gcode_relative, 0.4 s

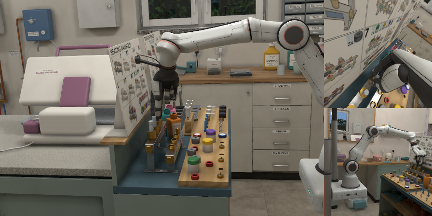R 733 -85 1040, 9 16 -98, 25 -96 -13, 6, tips 20 51 176, 34 77 177, 9 80 178, -14 61 79, -31 60 72. Base. Camera 450 1349 1435, 17 -95 -25, -98 -17 -5

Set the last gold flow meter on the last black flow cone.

G91 G1 X-1.4 Y0.2 Z-0.9 A11.7 B-3.1 C-43.6 S0.0
M100 (thumb) 0.9 1.2 0.4
M100 (index) 0.6 1.7 0.4
M100 (middle) 1.0 0.7 0.1
